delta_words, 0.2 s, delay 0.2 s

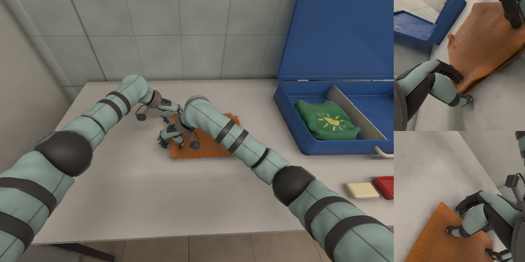R -79 491 363, 5 100 8, -99 4 16, 40, tips 13 13 104, 18 65 105, 3 66 105. L -87 493 497, 5 99 13, -97 8 -22, 39, tips 12 -13 104, 18 -65 105, 3 -65 105. Base. Head -3 36. Camera 508, 1 75 66, 100 -1 0

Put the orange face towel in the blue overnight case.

R down 3 close 3t501504500i500498500m500498500 L down 4 tipaway 0 close 3t501495499i500503500m500501500
